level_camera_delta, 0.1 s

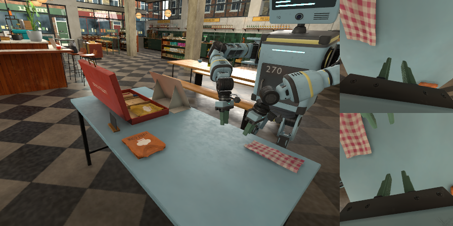R 318 437 869, 8 97 -22, -76 -8 -64, 28. L 406 436 768, -19 97 13, -77 -7 -64, 28. Base. Camera 588, 2 41 91, 100 -4 0

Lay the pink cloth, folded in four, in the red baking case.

R499500500 L499500500 B498523500
